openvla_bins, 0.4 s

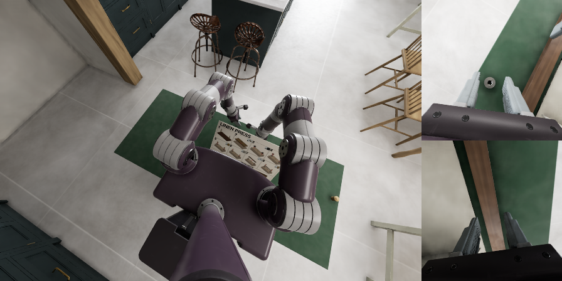R 300 7 956, 0 36 93, 45 -83 32, 44. L 201 -136 1006, 47 37 80, -12 93 -36, 43. Base. Camera 940, 0 -36 -93

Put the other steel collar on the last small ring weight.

128 131 135 129 128 128 120 128 131 136 128 128 128 116 128 128 128
